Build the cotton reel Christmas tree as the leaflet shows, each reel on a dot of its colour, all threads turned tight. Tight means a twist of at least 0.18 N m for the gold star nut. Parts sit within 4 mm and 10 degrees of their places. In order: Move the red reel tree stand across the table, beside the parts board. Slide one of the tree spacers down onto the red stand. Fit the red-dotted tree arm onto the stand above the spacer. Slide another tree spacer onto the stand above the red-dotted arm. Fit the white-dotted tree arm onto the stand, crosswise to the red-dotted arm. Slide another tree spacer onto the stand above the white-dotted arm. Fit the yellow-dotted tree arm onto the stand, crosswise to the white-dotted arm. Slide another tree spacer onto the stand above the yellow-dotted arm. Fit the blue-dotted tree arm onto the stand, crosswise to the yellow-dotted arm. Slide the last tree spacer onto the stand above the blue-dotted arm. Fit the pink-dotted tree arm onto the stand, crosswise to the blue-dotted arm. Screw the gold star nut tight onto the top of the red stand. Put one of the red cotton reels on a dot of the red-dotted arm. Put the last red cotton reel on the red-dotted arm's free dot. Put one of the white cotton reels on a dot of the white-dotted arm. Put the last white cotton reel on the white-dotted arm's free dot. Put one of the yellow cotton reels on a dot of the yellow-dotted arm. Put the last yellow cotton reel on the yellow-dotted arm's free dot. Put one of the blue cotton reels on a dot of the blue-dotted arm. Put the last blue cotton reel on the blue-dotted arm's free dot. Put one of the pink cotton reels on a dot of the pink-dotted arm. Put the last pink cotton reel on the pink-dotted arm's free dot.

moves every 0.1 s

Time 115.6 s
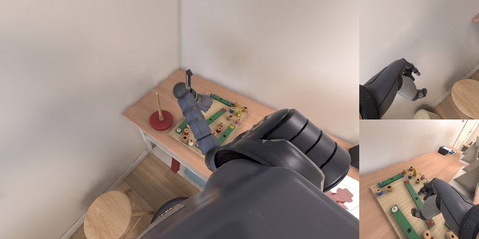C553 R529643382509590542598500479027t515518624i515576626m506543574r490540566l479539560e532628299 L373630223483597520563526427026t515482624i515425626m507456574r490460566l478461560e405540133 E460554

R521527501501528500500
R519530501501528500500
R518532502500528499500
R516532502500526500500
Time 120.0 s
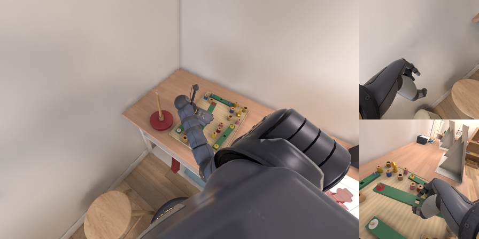C553 R533657370520590539588501453016t515524624i515566625m506544563r491541557l479540552e528631287 L373630223483597520563526427026t515482624i515425626m507456574r490460566l478461560e405540133 E460554

R468476472500472499500t503528491i505473490r499502499
R467478473500472499500l500501499e517503472
R464481473500473500500i499473489e520501480
R462484473500473500500t509527491i491474488l500501500e518500484
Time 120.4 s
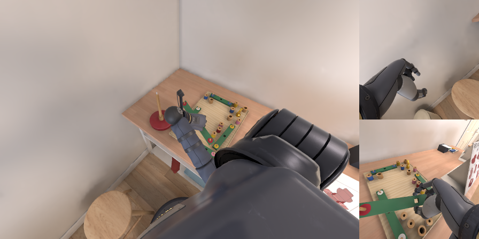C553 R516646356500590544600500499011t509527623i529563626m506545563r490542556l478541551e535632275 L373630223483597520563526427026t515482624i515425626m507456574r490460566l478461560e405540133 E460554

R460487475500473500500t513526491i491474488e513500486
R458489477500473500500t514527491i499473489e509500491
R456489480500473500500t508528490i503475490e506500497
R456487484500472501500t502528491e503500502
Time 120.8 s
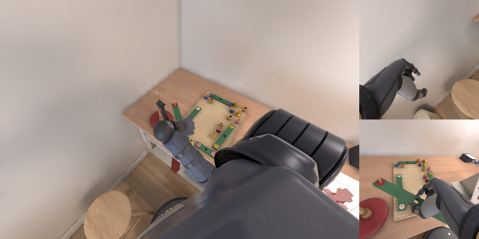C553 R499641346485590541594499535015t521524625i518565626m506545563r490543556l478542551e540632271 L373630223483597520563526427026t515482624i515425626m507456574r490460566l478461560e405540133 E460554

R457484489500472501500e499500509
R458480494500473500500e495500516
R460474499500473500500t498528491e491500525
R462470504500472501500e490498534
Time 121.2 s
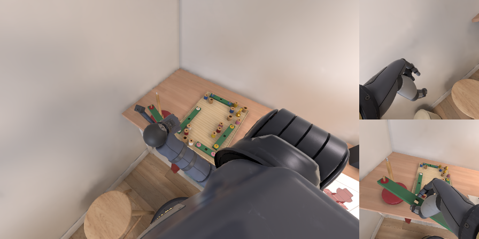C553 R477631341468590530567500574015t522525624i515565625m506545563r490543556l478542551e537632278 L373630223483597520563526427026t515482624i515425626m507456574r490460566l478461560e405540133 E460554

R466467509500472501500e488496538
R471465514500473500500e486494538
R476466518500473500500t498528490e487492538
R480468520500472501500e496488545
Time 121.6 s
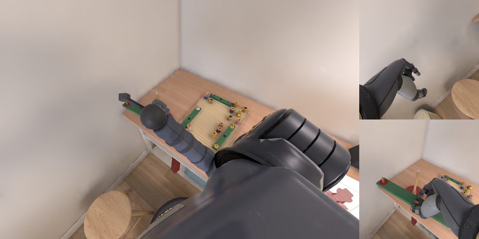C553 R465618344459590516536499593015t520525625i515565625m506545563r490543556l478542551e531629295 L373630223483597520563526427026t515482624i515425626m507456574r490460566l478461560e405540133 E460554

R485472523500472501500e506484548
R491477526500473500500e509483541
R496483528500473500500e512485532
R500489529500473501500e515486527
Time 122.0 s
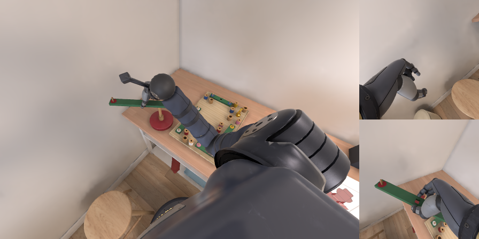C553 R458607355457590495488499599015t518525624i515566625m506545563r490543556l478542551e534622313 L373630223483597520563526427026t515482624i515425626m507456574r490460566l478461560e405540133 E460554

R504494530500473501500t500527491i505473490
R508498531500473500500
R511503531499473500500
R513507532499473501500
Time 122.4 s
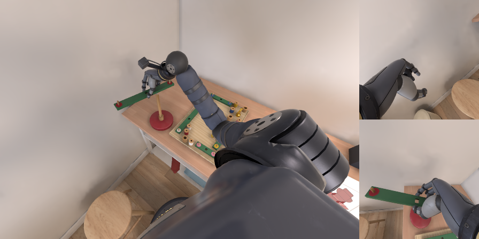C553 R461605368463590477448500586014t513526624i521566626m506545563r490543556l478542551e541615324 L373630223483597520563526427026t515482624i515425626m507456574r490460566l478461560e405540133 E460554

R515510532500474501500t506526491i498472488
R515512529501476501500
R512513522500481500500t509526491
R508511514500487500500t513526491i489474488
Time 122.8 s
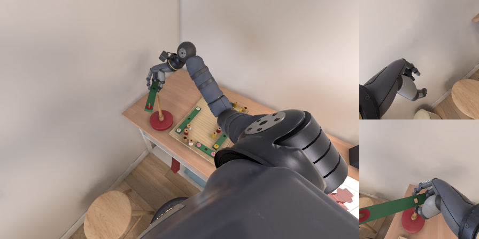C553 R467610380473590465421500562010t509528623i533561625m506545563r490543556l478542551e545608332 L373630223483597520563526427026t515482624i515425626m507456574r490460566l478461560e405540133 E460554

R504506507t516525491i488473487
R502502502501499500500t517525491i491472487
Rt512525492i501478492
R500500499t499521494i502483495
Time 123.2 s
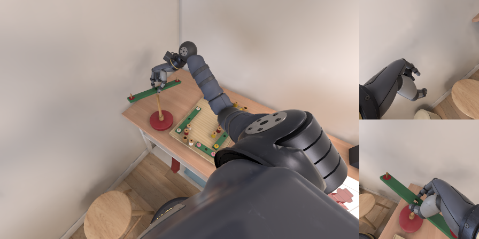C553 R468612382474590465418499558014t527525624i515564625m506545563r490543556l478542551e545608333 L373630223483597520563526427026t515482624i515425626m507456574r490460566l478461560e405540133 E460554

Rt494524493i503481493
Rt493525492i504477491
Rt495526492i505474490
hold
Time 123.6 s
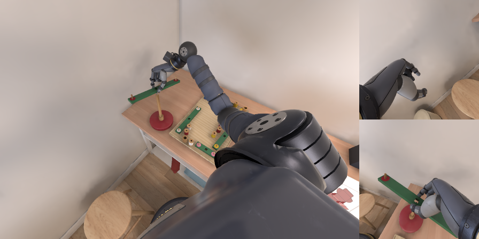C553 R468612382474590465418499558014t523526624i515566626m506545563r490543556l478542551e545608332 L373630223483597520563526427026t515482624i515425626m507456574r490460566l478461560e405540133 E460554

hold
Ri502472489
R500500500500499500500
R500499500502497500500
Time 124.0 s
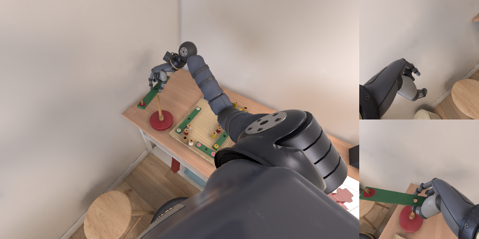C553 R468612381475590465418499557013t515526624i531563626m506545563r490543556l478542551e545608333 L373630223483597520563526427026t515482624i515425626m507456574r490460566l478461560e405540133 E460554

R500499500504496500500t508527491i490471487
R500499500505495500500t513526491i488472486
R500499499505495500500t516526491i491471486
R499499499505495501500i502474489
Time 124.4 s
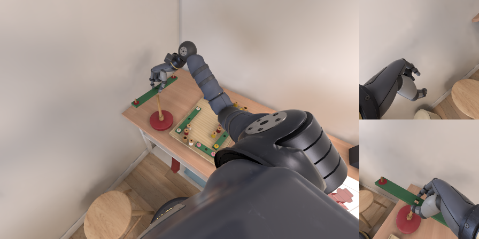C553 R468612382477592469414496551015t524524625i515564625m506545563r490543556l478542551e546607333 L373630223483597520563526427026t515482624i515425626m507456574r490460566l478461560e405540133 E460554

R499499500506494501500t500528491i504477492
R500499500506494500500t494528491
R500499499505495501500t493527491i503476491
R500499499505495501500
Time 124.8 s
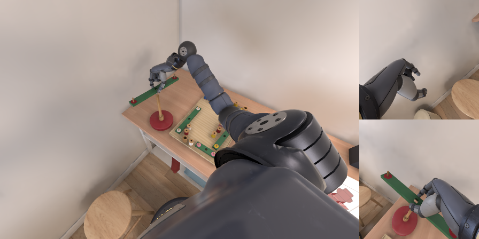C553 R468612382478594474411491544014t526526624i515565626m506545563r490543556l478542551e546607333 L373630223483597520563526427026t515482624i515425626m507456574r490460566l478461560e405540133 E460554

R500499500504495501500t495525491i504473489
hold
R500500500501500500500
hold
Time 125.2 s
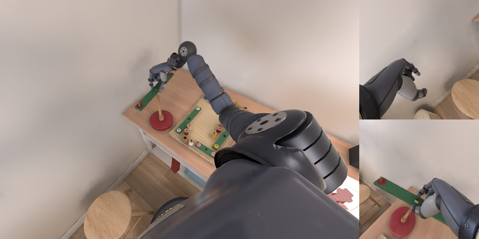C553 R468612382478595478409488539015t520525624i516565626m506545563r490543556l478542551e547607333 L373630223483597520563526427026t515482624i515425626m507456574r490460566l478461560e405540133 E460554

R500500500500500500500
hold
hold
hold
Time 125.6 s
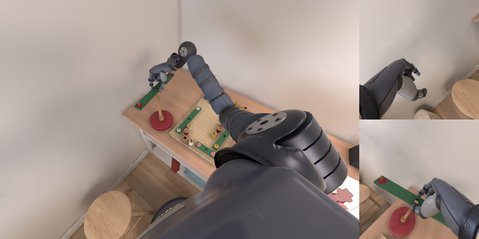C553 R467612382478595478409488539015t520525624i516565626m506545563r490543556l478542551e547607333 L373630223483597520563526427026t515482624i515425626m507456574r490460566l478461560e405540133 E460554

R500500500500502499500
R500501500499505498500
R500503500499506497500t499527491
R500503500499505497500
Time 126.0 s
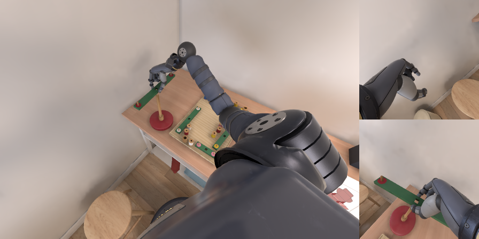C553 R467612382480596478411491544015t520525624i516565626m506545563r490543556l478542551e547607333 L373630223483597520563526427026t515482624i515425626m507456574r490460566l478461560e405540133 E460554

R500505500500504498500
R500507500500504498500
R500508499
R500509500
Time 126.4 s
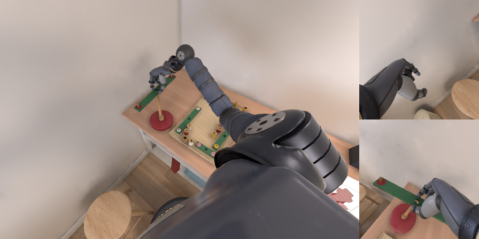C553 R467615382481596479413494549015t519525624i516566626m506545563r490543556l478542551e547608332 L373630223483597520563526427026t515482624i515425626m507456574r490460566l478461560e405540133 E460554

R500510500
R500511500
R500511500t499527491
R501512500499500500500
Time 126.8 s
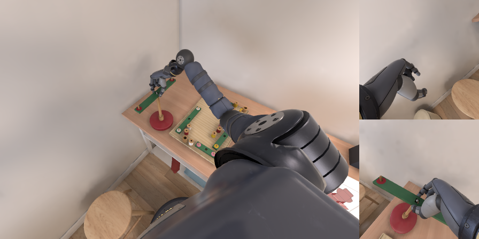C553 R467620382481596479413493549015t518525624i516566626m506545563r490543556l478542551e548610330 L373630223483597520563526427026t515482624i515425626m507456574r490460566l478461560e405540133 E460554

R501519500497500501500
R502526501496500502500e497509491
R503530501496500503500
R502532502497500502500
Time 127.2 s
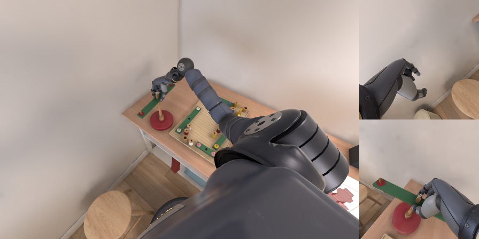C553 R467628382479594475413494549015t517526624i516566626m506545563r490543556l478542551e547613327 L373630223483597520563526427026t515482624i515425626m507456574r490460566l478461560e406540133 E460554

R502536501
R502540501500501500500
R502542501500502500500
R502542501500502500500
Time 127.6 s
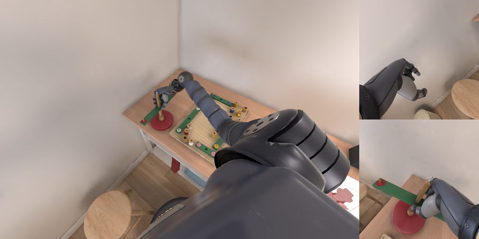C553 R467645382478594473414494550015t517526624i516566626m506545563r490543556l478542551e546616322 L373630223483597520563526427026t515482624i515425626m507456574r490460566l478461560e406540133 E460554

R502538501500502500500
R502532500
R502523500
R502515500t499526492i504472489
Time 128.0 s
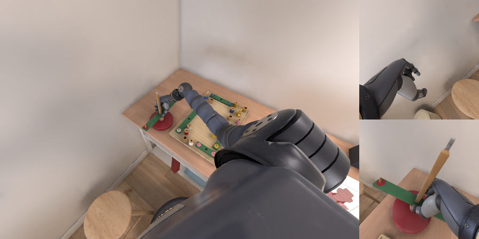C553 R468661382477593473415494552015t518526624i516566626m506545563r490543556l478542551e545618319 L373630223483597520563526427026t515482624i515425626m507456574r490460566l478461560e406540133 E460554

R502507501
R502502501
hold
hold
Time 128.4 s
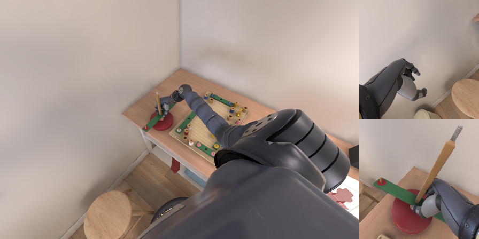C553 R468663382477593473415494552015t517526624i515566626m506545563r490543556l478542551e544619319 L373630223483597520563526427026t515482624i515425626m507456574r490460566l478461560e406540133 E460554

hold
R502500501500502500500t498526491
R502500501500504500500
R502500501501504500500
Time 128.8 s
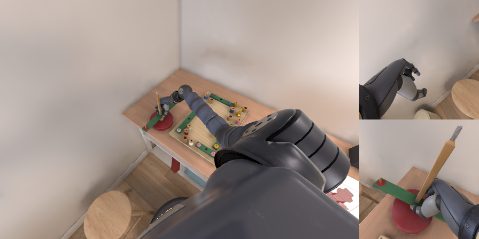C553 R468663382476593473416494554015t517526624i515566626m506545563r490543556l478542551e545619318 L373630223483597520563526427026t515482624i515425626m507456574r490460566l478461560e406540133 E460554

R502500501501503499500
R502500501
hold
R502500501500500500500
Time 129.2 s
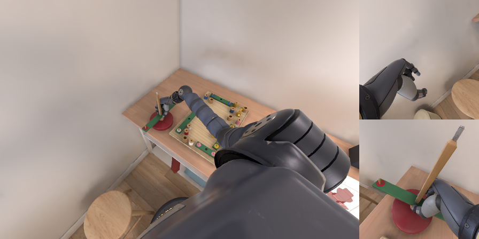C553 R468663382476594475418494557015t516526624i515566626m506545563r490543556l478542551e545620317 L373630223483597520563526427026t515482624i515425626m507456574r490460566l478461560e406540133 E460554

hold
hold
R502500501500502500500
R502500501500503500500
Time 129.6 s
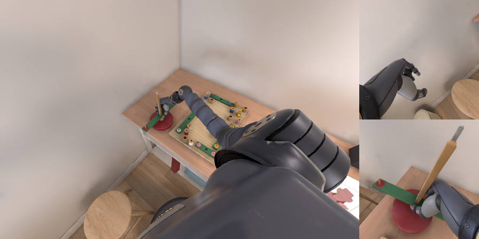C553 R468663382475594475418494557015t516526624i515566626m506545563r490543556l478542551e545620317 L373630223483597520563526427026t515482624i515425626m507456574r490460566l478461560e406540133 E460554

R502500501500503500500
hold
R502500502500501500500
hold
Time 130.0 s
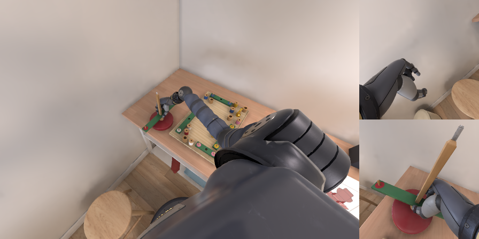C553 R468663382474593475420494560015t515526624i515566626m506545563r490543556l478542551e546620316 L373630223483597520563526427026t515482624i515425626m507456574r490460566l478461560e406540133 E460554

hold
R500500500
hold
hold
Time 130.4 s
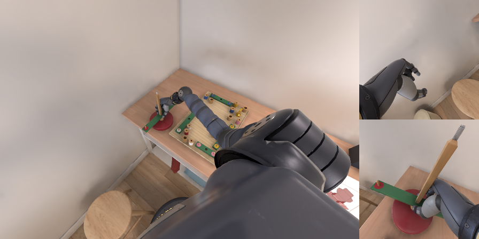C553 R467663382474593475420494560015t515526624i515566626m506545563r490543556l478542551e545620316 L373630223483597520563526427026t515482624i515425626m507456574r490460566l478461560e406540133 E460554

R501499501
R500500500
hold
hold
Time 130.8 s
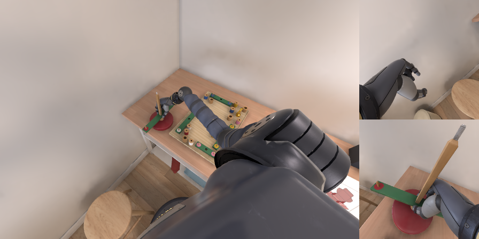C553 R467663382474593476420494560015t514526624i515566626m506545563r490543556l478542551e545620316 L373630223483597520563526427026t515482624i515425626m507456574r490460566l478461560e406540133 E460554

hold
Rt501519495i503479493
R502499501t500505499i501494499
R503499502t500499500i500501500
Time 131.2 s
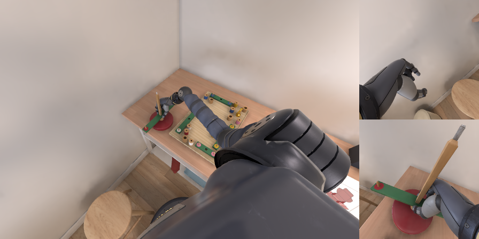C553 R467663382474593476420494560015t514525624i515566626m506545563r490543556l478542551e545620316 L373630223483597520563526427026t515482624i515425626m507456574r490460566l478461560e406540133 E460554

Rt500498500i500502500
Rt499497500i500503500
Rt499496500i500504500m500500501
Rt500494500i500508499m500499505r500498503l500500503
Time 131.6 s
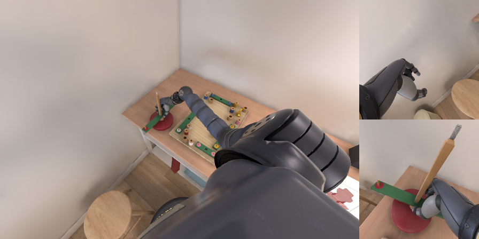C553 R468663382474593476420494560020t514523624i515570626m506545563r490543556l478542551e546620316 L373630223483597520563526427026t515482624i515425626m507456574r490460566l478461560e405540133 E460554

Rt501496500i500505499m500498507r500498507l501498505
Rm500498508r500500505l501497505
Rm500500506r500500503l501498504
R500499500m500501504r500500502
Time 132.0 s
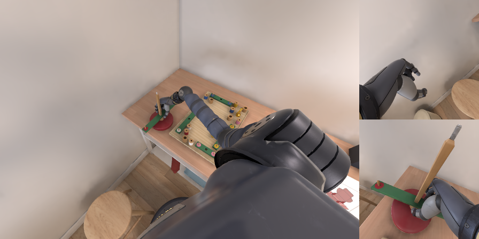C553 R468663382474593476420494560026t515518624i515576625m506543572r490541562l479539556e546620316 L373630223483597520563526427026t515482624i515425626m507456574r490460566l478461560e405540133 E460554

R500493500r500500502l500500502
R501486501r500500502
R504482506500502500500m500500501r500500502l500500502
R509480512500505500500
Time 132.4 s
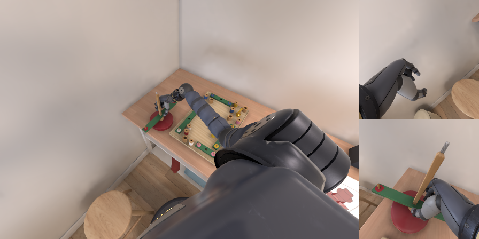C553 R469658383474593476421494561027t515518624i515576625m506544574r490541564l478539559e547619317 L373630223483597520563526427026t515482624i515425626m507456574r490460566l478461560e405540133 E460554

R519480524499510500500
R529483535499514500500r500499501
R536489541499517500500
R540495542499519500500
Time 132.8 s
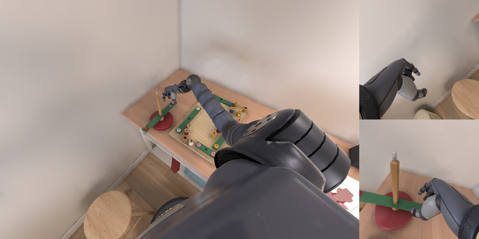C553 R478651395470593480432494573027t515518624i515576625m506544574r490540566l478539560e550616321 L373630223483597520563526427026t515482624i515425626m507456574r490460566l478461560e405540133 E460554

R543500540499520500500
R545503536499521500500
R547507532499523501500
R550509529499524501500
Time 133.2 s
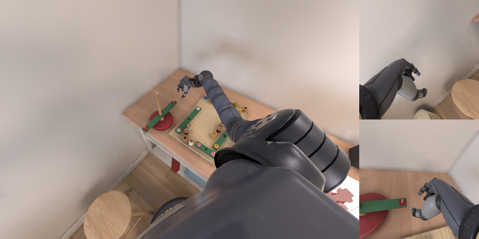C553 R497651413464593488458496591027t515518624i515576625m506544574r490540566l478539560e554614323 L373630223483597520563526427026t515482624i515425626m507456574r490460566l478461560e405540133 E460554

R550510524499525500500
R549509520499526500500
R546509513499527501500
R544508507499527501500
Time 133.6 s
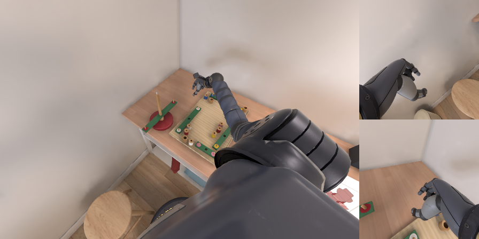C553 R521655424460592503501498600027t515518624i515576625m506544574r490540566l478539560e558615320 L373630223483597520563526427026t515482624i515425626m507456574r490460566l478461560e405540133 E460554

R543507500499527501500e498512482
R542506493500527501500
R542508486500526501500
R540510482499523501500
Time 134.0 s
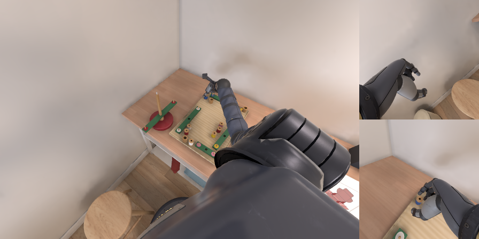C553 R538658424462591516537499593027t515518624i515576625m506544574r490540566l478539560e557620312 L373630223483597520563526427026t515482624i515425626m507456574r490460566l478461560e405540133 E460554

R529512484499516501500
R516512489500509500500
R506508495
hold
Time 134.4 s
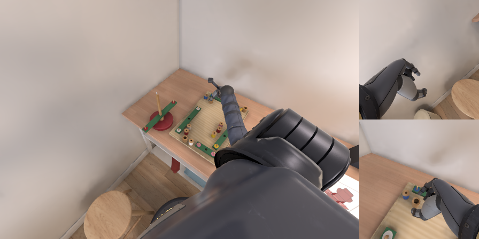C553 R549663418465591524555500583027t515518624i515576625m506544574r490540566l478539560e557623306 L373630223483597520563526427026t515482624i515425626m507456574r490460566l478461560e405540133 E460554

hold
hold
hold
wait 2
R502506503t500501500
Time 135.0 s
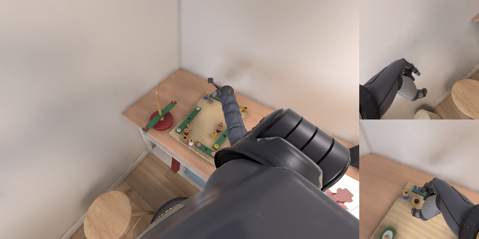C553 R549663418465591523555500583027t515518624i515576625m506544574r490540566l478539560e557623306 L373630223483597520563526427026t515482624i515425626m507456574r490460566l478461560e405540133 E460554

R503512506t500506499i500495499m500500499r500500499l501500499
R503517506t500502500i500498500m500500501r501500500l501500500
R503519505t500507499i500494499m500500499r500500499l501500499
R502516503t500498501i500501501m500500501r500500501l500500501
